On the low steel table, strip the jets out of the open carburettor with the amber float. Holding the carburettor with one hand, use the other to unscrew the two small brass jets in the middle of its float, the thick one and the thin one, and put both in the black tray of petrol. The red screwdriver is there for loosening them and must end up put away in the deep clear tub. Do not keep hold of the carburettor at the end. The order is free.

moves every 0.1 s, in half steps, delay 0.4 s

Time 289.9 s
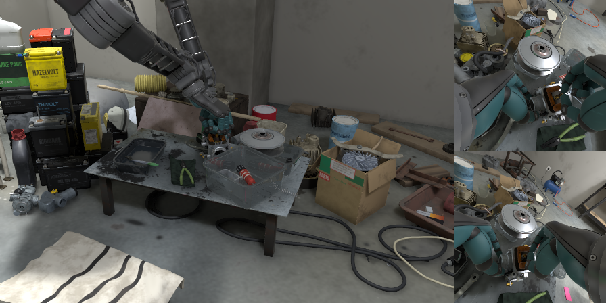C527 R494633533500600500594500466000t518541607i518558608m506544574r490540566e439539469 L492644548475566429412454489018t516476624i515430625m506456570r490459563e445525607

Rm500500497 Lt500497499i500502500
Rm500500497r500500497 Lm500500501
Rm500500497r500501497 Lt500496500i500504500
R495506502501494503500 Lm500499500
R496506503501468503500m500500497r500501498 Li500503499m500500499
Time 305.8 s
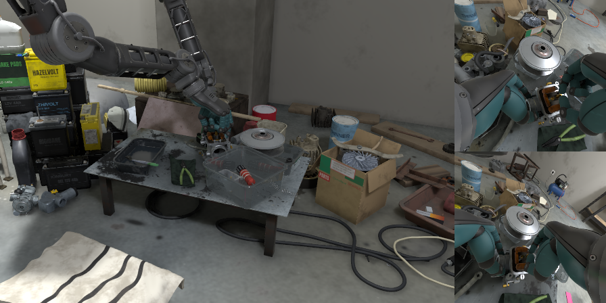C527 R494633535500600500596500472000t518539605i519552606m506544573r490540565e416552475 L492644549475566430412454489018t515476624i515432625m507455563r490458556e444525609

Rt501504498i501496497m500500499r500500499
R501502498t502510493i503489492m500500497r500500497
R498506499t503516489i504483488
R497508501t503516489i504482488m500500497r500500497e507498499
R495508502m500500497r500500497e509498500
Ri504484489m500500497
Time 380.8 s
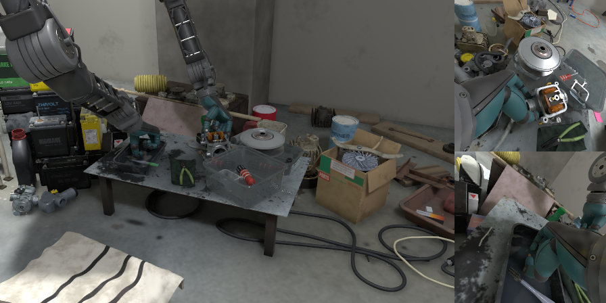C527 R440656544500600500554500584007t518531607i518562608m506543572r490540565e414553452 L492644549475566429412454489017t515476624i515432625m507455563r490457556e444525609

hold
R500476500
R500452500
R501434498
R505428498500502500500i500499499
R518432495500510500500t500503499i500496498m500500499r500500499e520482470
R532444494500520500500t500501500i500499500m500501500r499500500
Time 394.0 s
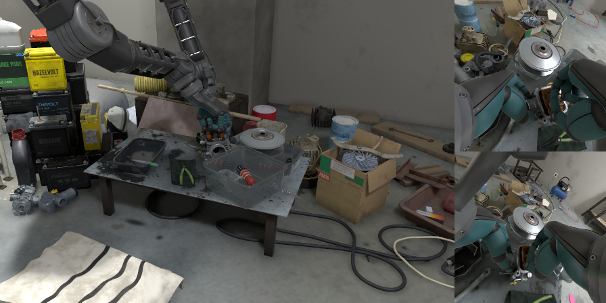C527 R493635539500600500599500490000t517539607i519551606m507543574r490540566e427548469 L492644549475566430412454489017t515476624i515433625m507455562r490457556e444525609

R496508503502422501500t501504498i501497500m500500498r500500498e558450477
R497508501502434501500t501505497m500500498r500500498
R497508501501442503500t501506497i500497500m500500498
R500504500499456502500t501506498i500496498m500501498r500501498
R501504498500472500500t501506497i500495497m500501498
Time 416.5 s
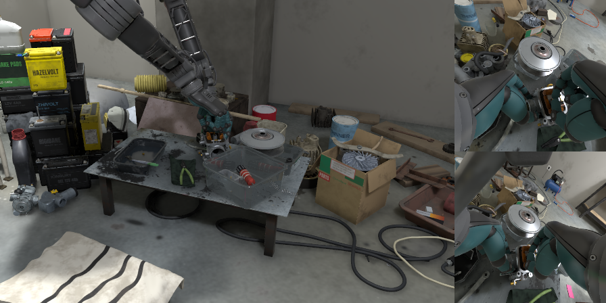C527 R492634538500600500594500465000t518540606i519554608m506544564r490542557e441536475 L492644549475566429412454489017t514476624i515433625m507455563r490457556e444525609

R487514498500476500500
R489514499499434502500e523486449
R491516496499402502500e536470433
R493516496499390502500e537462438
R492514498499388502500e537458458
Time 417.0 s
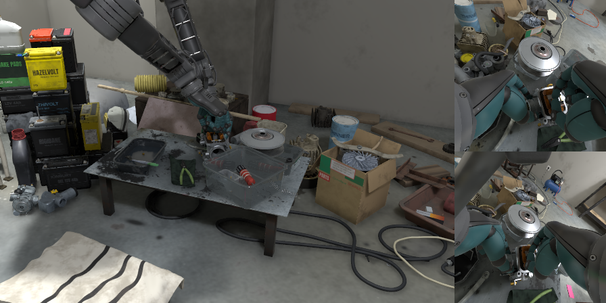C527 R493635539501600500594500467000t518540606i519554608m506545562r490542556e441536474 L492644549475566430412454489017t515477625i515433625m507455563r490457556e444525608

R489514499498388504500e533458478
R489516499501388503500e536450513
R488516501502390501500
R491514500500392500500
R491512500499394502500e495498578
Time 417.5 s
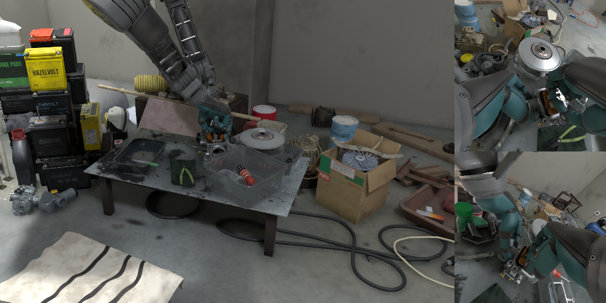C527 R493635538501600500585500553000t519540606i519554607m506545562r490542556e451525460 L492644549475566429412454489018t515477625i515433625m507455563r490457556e444525609

R490510497496412503500e474532556
R492506494495452502500e480526528
R495502497497484501500t500511494i502489494e492510507
R496500496t500502499i500498499
R496498496t500498500i500502500
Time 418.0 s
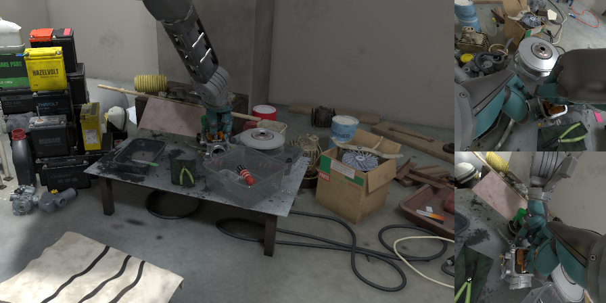C527 R494635539501600501505499600000t519539605i519554607m506545562r490542556e455518475 L492644549475566429412454489018t515477625i515434625m507455563r490457556e445525609

Rt500495501i499504499
R497502496500514500500t500494500i499504499
R501502498500552500500t500497500i500503500e511488459
R501500498500586500500t499499500i499503501m500499505r500499504
R500496500503602499500t499499500i500503501m500498507r500499505
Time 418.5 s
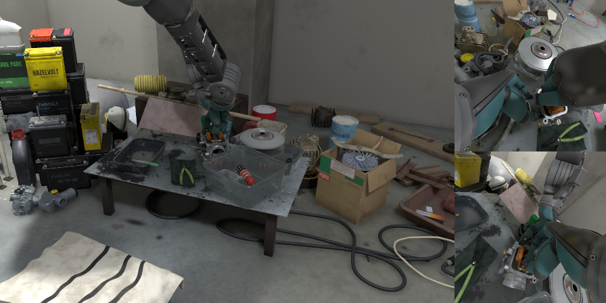C527 R493634539500600500492500600000t519539606i519555608m506545562r490542556e455519476 L492644549475566429412454489017t515477625i515433625m507455563r490457556e445525609

R497498501503606499500m500499508r500500506e498506468
R496500503501608498500i500501500m500498504r500499506e472546462
R496502500498608499500m500499504e444584464
R496504496497610501500m500500502r500499503
R496502494498610499500m500500502
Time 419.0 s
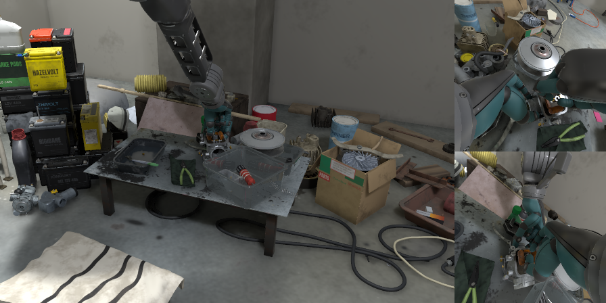C527 R493634539500600501553500585003t518534606i518560608m506543568r490541560e457516466 L492644548475566429412454489017t515477625i515433625m507455563r490457556e444525609

R498500499499608497500m500501502
R500500500499598497500
R497502501498560499500
R499502502498522499500
hold
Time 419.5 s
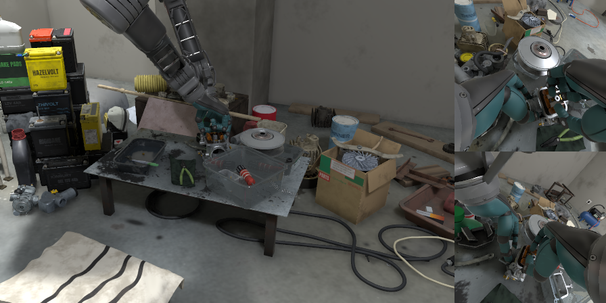C527 R492634538499600501600501501003t518533606i518561608m506543573r490540566e444534468 L492644548475566429412454489017t515477625i515433625m507455563r490457556e444525609

hold
hold
hold
R500500504
R503500504
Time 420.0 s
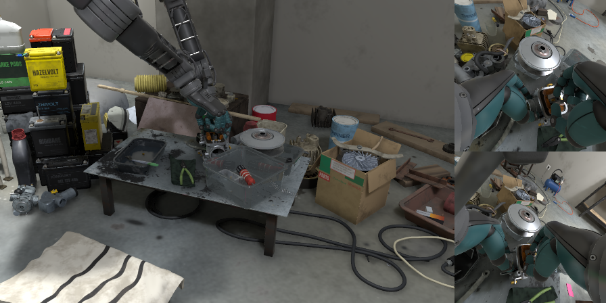C527 R492634538500600500594500465004t518533606i518561608m506543574r490540566e440537475 L492644549475566429412454489017t515477625i515433625m507455563r490457556e444525609

hold
hold
Rt499501500i500499500
Rt499505500i500495500
hold
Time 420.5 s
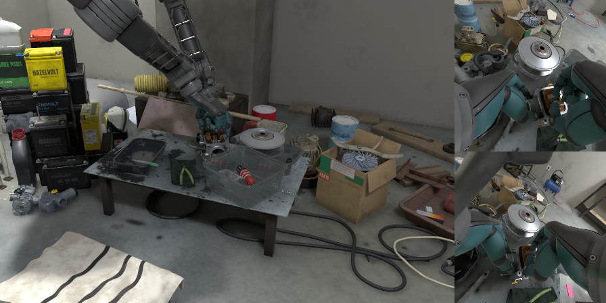C527 R492635538500600500594500465004t518533606i518561608m506543574r490540566e440537475 L492644548475566429412454489017t515477625i515433625m507455563r490457556e444525609

Ri500495500
Ri501495500
Ri501495500
Rt500501500i500498499
Rt501503500i500500499
hold
Rt500504500
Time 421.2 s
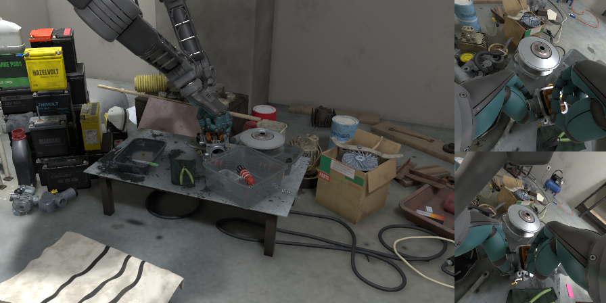C527 R492634538500600500594500465000t517538606i519555608m506543574r490540566e440537475 L492644548475566429412454489017t515477625i515433625m507455563r490457556e444525609

Rt500503498i501495498
Rt501509494i502488493m500500497r500500498
Rt503515489i504483488r500500497
Rt503517488i504483488m500500497
Ri503482487m500500497r500500497
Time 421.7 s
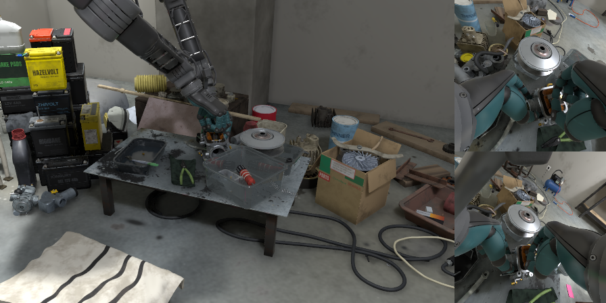C527 R492634538500600500594500465000t517541607i519555608m506543574r490540566e440537475 L492644548475566429412454489017t515477625i515433625m507455563r490457556e444525609

Rm500500497r500500497
Rm500500497
Rm500500497r500500497
hold
Rt503518487m500500497r500501497
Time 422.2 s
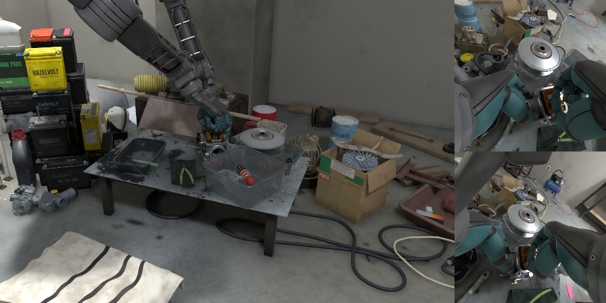C527 R492634538500600500594500465000t517540607i519554608m506544570r490540562e440537475 L492644548475566429412454489017t515477625i515433625m507455563r490457556e444525609

R497500501
hold
Rm500501498r500501499
hold
hold
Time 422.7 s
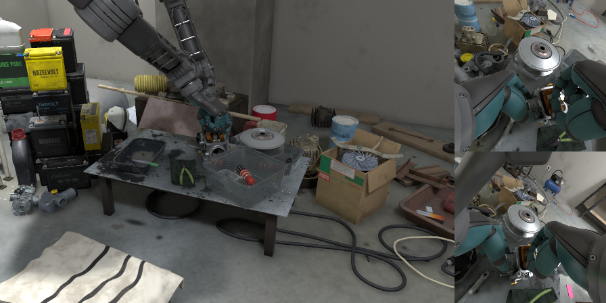C527 R492634538500600500594500465000t517540607i519554608m506544565r490541558e440537475 L492644549475566429412454489017t515477625i515433625m507455563r490457556e444525609

R493508501m500501499r499501499e502498505
R491514500500494500500
R491514500499456502500
R493514501499414502500e527480435
R494516499499394502500e536468433
R495516497499390502500e536460446
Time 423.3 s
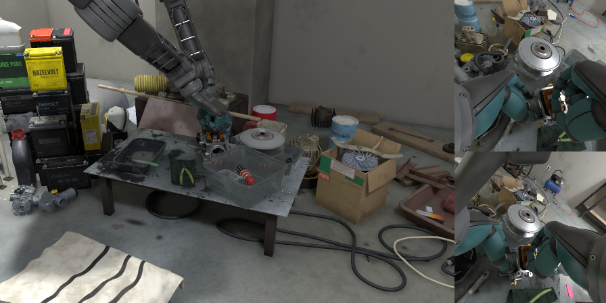C527 R492634538501600500594499466000t517540606i519554608m506545563r490543556e441536475 L492644548475566429412454489017t515477625i515433625m507455563r490457556e444525609

R494516499499388502500e534456468
R492516503501388503500
R489516504501388503500
R491514505499390502500
R492512503499394502500e509478585
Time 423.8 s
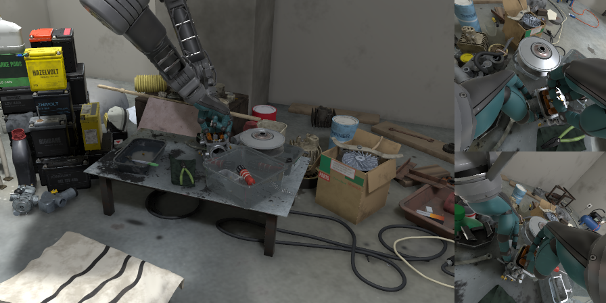C527 R493635538501600500590499543000t519540606i519554607m506545562r489543556e450527461 L492644548475566429412454489018t515477625i515433625m507455563r490457556e444525609

R491512505499400502500e481522571
R492508498497432501500e477534542 Lt501489498
R494504499497470501500t501516491i503485491e485520517
R496502500t500507496i501493496
R496500500t500499500i500500499
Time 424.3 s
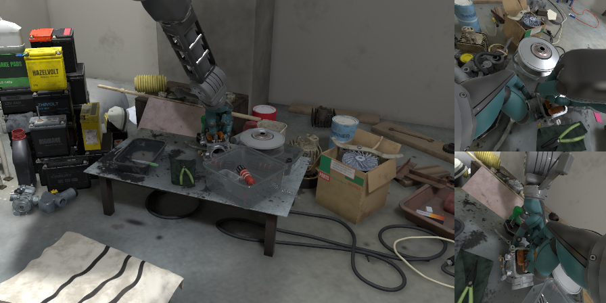C527 R494635539500600501514499599000t519539606i519554607m506545562r489543556e456518475 L492644549475566429412454489018t515477625i515433625m507455563r490457556e444525609

R496500498t500497500i500503500
R498500499500502500500t500495501i500505500
R499500497500532500500t500496500i499506500m500500501r500500501e510492467
R500500500500572500500m500499505r500498505
R501498498500596500500t499498499i499503500m500499506r501497506
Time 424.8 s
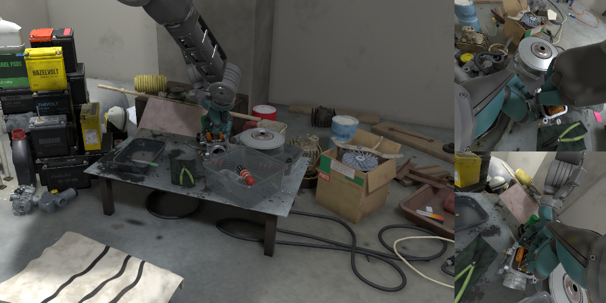C527 R493634539500600500492500600000t519539606i519554607m506545562r489543556e454519476 L492644549475566429412454489017t515476625i515433625m507455563r490457556e444525609

R499498497501604498500t499498500m500500506r501498507
R497500501501608498500m500501504r500499505e487526462
R496502504501610498500m500500502r500500504e458570459
R494502499498608499500m500500502e436590475
R496502494497608501500m500500502
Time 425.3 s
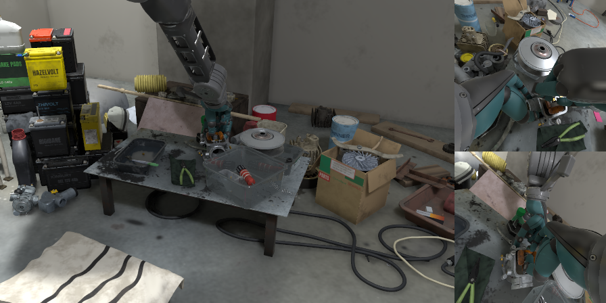C527 R493634539499600500544500590003t518534606i518561607m506544567r490540561e457516467 L492644548475566429412454489017t515476625i515433625m507455563r490457556e444525609

R499502497500610500500m500500502r500500501
R501500503499610497500m500500502e458542575
R499500502499582497500
R499500502498538499500m500500502
R499502497
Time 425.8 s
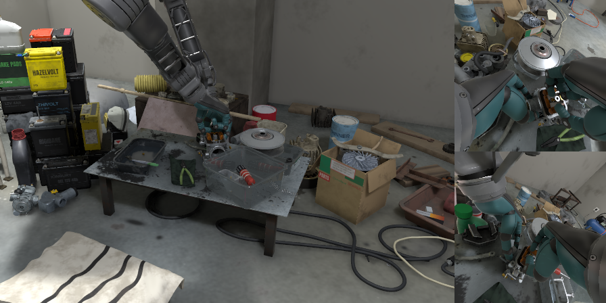C527 R492634538499600500599501512005t518533606i518561608m506545571r490540565e445533466 L492644548475566429412454489017t516476625i515433625m507455563r490457556e444525608

Rm500499501
Lt499491498
hold
R500500504
R503500504
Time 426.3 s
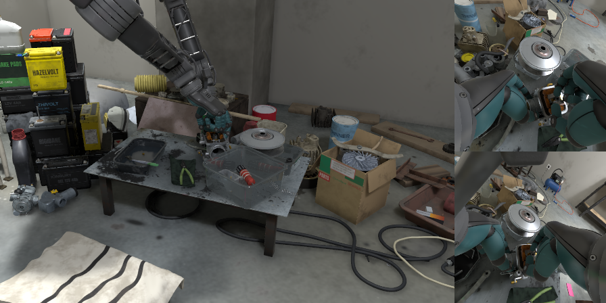C527 R492634538499600500594501465005t518533606i518561608m506544574r490540566e441536475 L492644549475566429412454489017t515476625i515433625m507455563r490457556e444525609

R503500504
hold
hold
Rt500501500i500499500
Rt500505500i501495500
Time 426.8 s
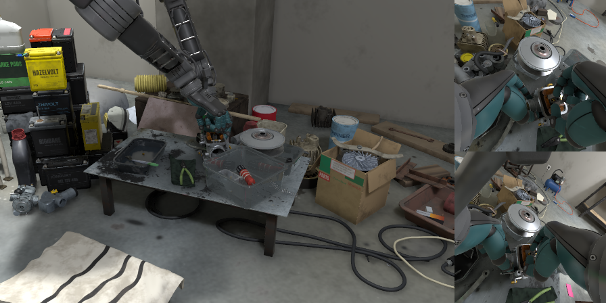C527 R492634538500600500594500465005t518533606i518561608m507543574r490540566e441536475 L492644548475566429412454489017t515476625i515433625m507455563r490457556e445525609

hold
Ri501495500
Ri500495500
Ri500495500
Rt500501500i500501500
Rt500503500i500502500
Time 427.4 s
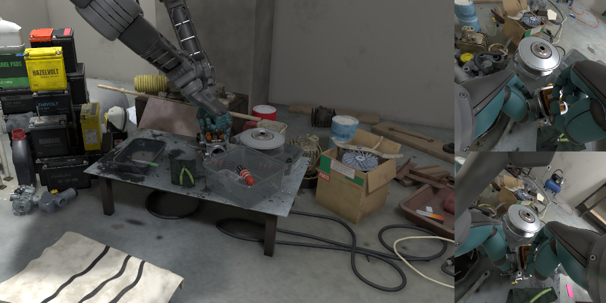C527 R492634538500600500594500465000t518537606i519557608m507543574r490540566e441536475 L492644548475566429412454489017t515476625i515433625m507455563r490457556e444525609

Rt500504500
Rt500504500
Rt500501499i500497499
Rt501506495i502491495m500500498r500500498
Rt502512491i503486491m500500497r500500497
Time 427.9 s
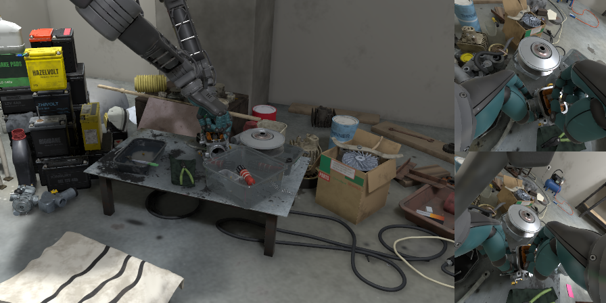C527 R492634538500600500594500465000t518539606i519556608m507543574r490540566e441536475 L492644548475566429412454489017t515476625i515433625m507455563r490457556e444525609

Ri502487492m500500497
Rm500500497r500500497
Rm500500497r500500497
Rt502513491i502487491m500500497
Rt502514491i502486491m500500497r500500497
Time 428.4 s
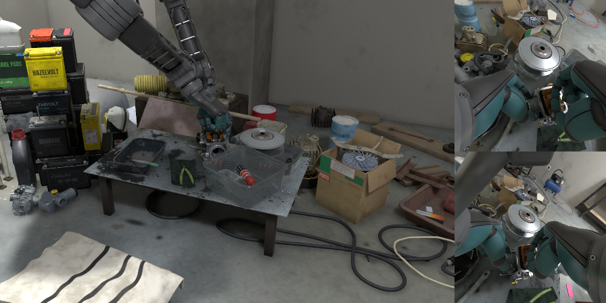C527 R492634538500600500594500465000t518541606i519555608m507543572r490540564e441536475 L492644549475566429412454489017t515476625i515433625m507455563r490457556e445525609

Rm500500497
Rm500500497r500501497
R498500499t503515490i503485490m500500497
Rm500501498r500501498
Rt503516489m500501498r500501498
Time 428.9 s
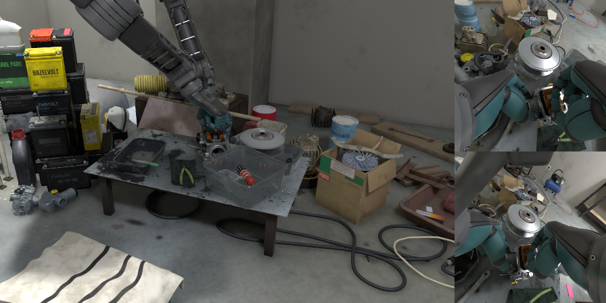C527 R492634538500600500594500465000t517541606i519555608m507544567r490540560e441536475 L492644549475566429412454489017t515476625i515433625m507455563r490457556e445525609

Ri503484489
Rm500501499r500501499
R497502501t503517488i503484488r500501500
R493508501
R491512500500490500500i504483488
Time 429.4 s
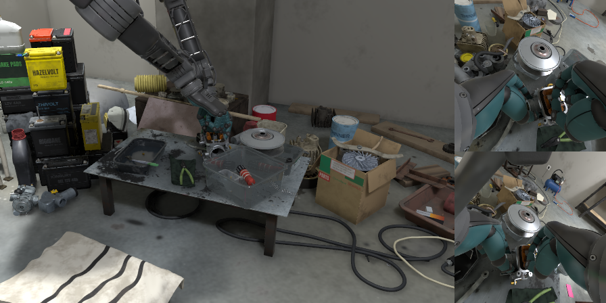C527 R492634538500600500594500465000t518541606i519555608m507545563r490542556e441536475 L492644548475566429412454489017t515476625i515433625m507455563r490457556e445525609

R493514501500452500500
R493514501500412500500e529476436 Lt501490498i501507499
R495514497499394502500e538462436
R495516497499390502500e537458452
R493516501499388502500e535458470
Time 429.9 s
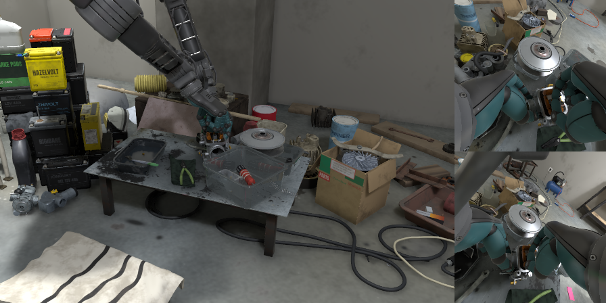C527 R492635539501600500598499479000t518541606i519555608m507545563r490543556e442536472 L492644549475566429412454489017t514476625i515433625m507455563r490457556e444525609

R492516503498388504500
R491516505499388502500
R492514503501390503500
R491512505501394503500e504484582
R491512505499402502500e478526567
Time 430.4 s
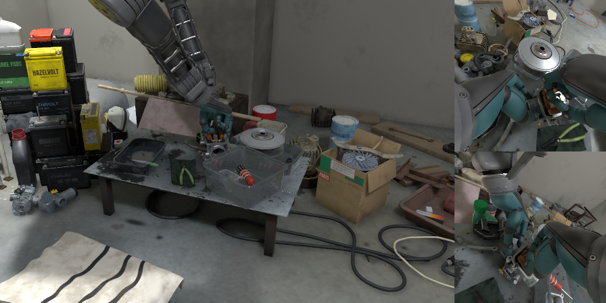C527 R494635538501600500572500570000t519540606i519554607m507545563r490543556e453523461 L492644548475566429412454489017t515476625i515433626m507455563r490457556e444525609

R490508497496434500500e476532539
R493502496497472501500t500515491i503487492e488516514
R493500501t500506497i501494497e497504501
R495500502t500499499i500501499e499500497
Rt500496500i500503499e499500497
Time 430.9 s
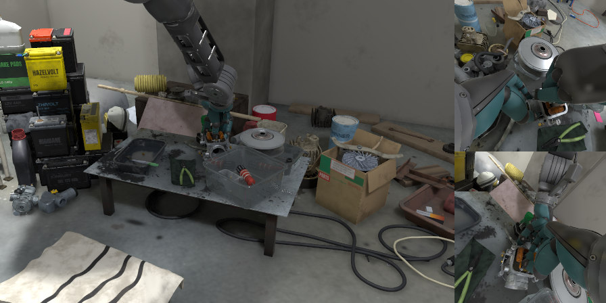C527 R494635539501600500494500600000t520540606i519554607m507545562r490543556e455519476 L492644549475566429412454489017t515476625i515433626m507455563r490457556e444525609

R498500499500504500500t500494500i499505500
R499500497500538500500t500496500i499505500m500500501
R501498498500576500500t499497500i500504501m500499505r500498505
R501498498500598500500t499498500i500502500m500499506r500499505
R500500500501604498500t498498501i500501501m500500506r500499505
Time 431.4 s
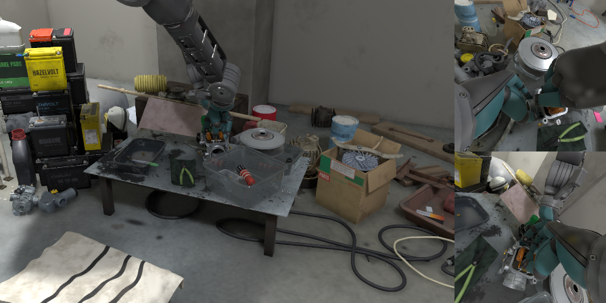C527 R493635539500600500493500600000t520537606i519557607m507545563r490543556e455519476 L492644548475566429412454489017t515476625i515433626m507455563r490457556e444525609

R496500503501608498500m500500506r500499505e482530464
R494500504501608498500m500499505r500499505e456570463
R496502500500608500500m500499504e439588479
R498504495497610501500
R499500497498610499500
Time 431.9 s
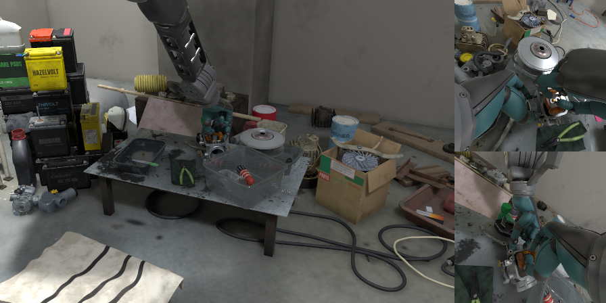C527 R493634539500600501570500571005t518533607i518561608m507544570r490541562e456518465 L492644548475566429412454489017t515476625i515433626m507455563r490457556e444525609

R499500502499608497500e458540575
R499500502499576497500
R499500502498534499500
R501502498
hold
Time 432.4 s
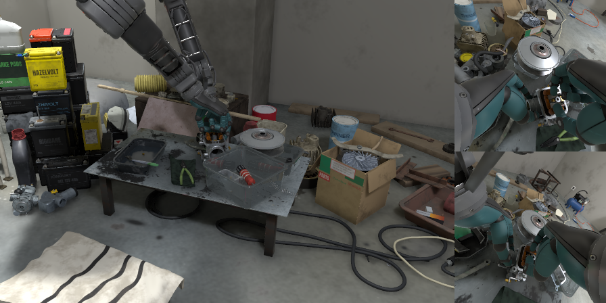C527 R492634538499600501598501480004t518533607i518561608m507543574r490540566e443535471 L492644548475566429412454489017t515476625i515433626m507455563r490457556e444525609

hold
hold
R500500504
R502500505
R503500504
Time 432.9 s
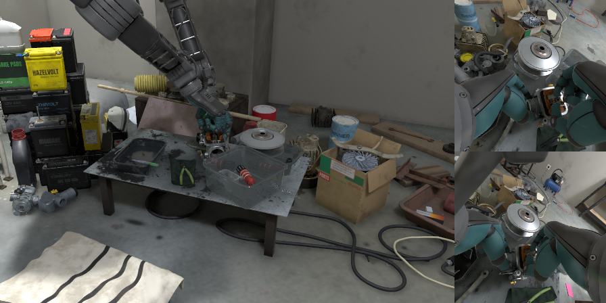C527 R492634538500600500594500465004t518533607i518561608m507543574r490540566e441536475 L492644548475566429412454489017t515476625i515433626m507455563r490457556e445525609

hold
hold
Rt500502500i500498500
Rt500505500i501495500
hold
Ri501495500
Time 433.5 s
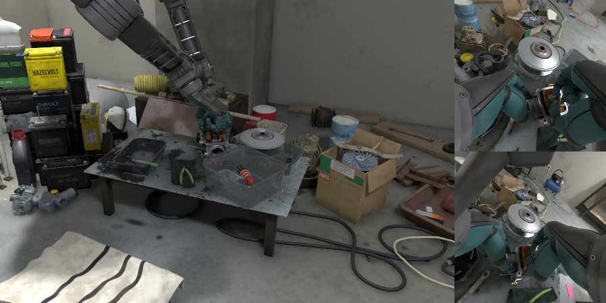C527 R492634538500600500594500465004t518533607i518561608m507543574r490540566e441536475 L492644548475566429412454489017t515476625i515433626m507455563r490457556e444525609

Ri500495500
Rt500501500i500495500
Rt500502500i500499500
Rt500504499i500501499
Rt500505499
Rt500504497i501493497
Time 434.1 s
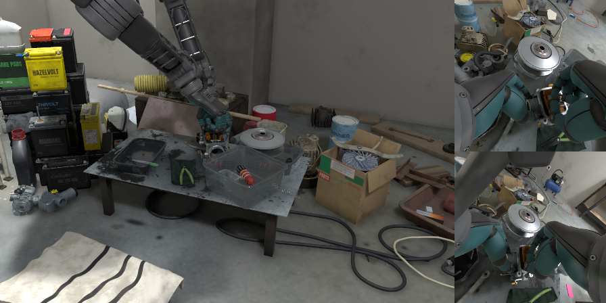C527 R492634538500600500594500465000t518538607i519554609m507543574r490540566e441536475 L492644548475566429412454489017t515476625i515433626m507455563r490457556e444525609

Rt501510493i502486492m500500497r500500497
Rt502516488i504481487
Rm500500497r500500497
Rt502518487i503481486m500500497r500500497 Lt502490498i501507498
Rm500500497
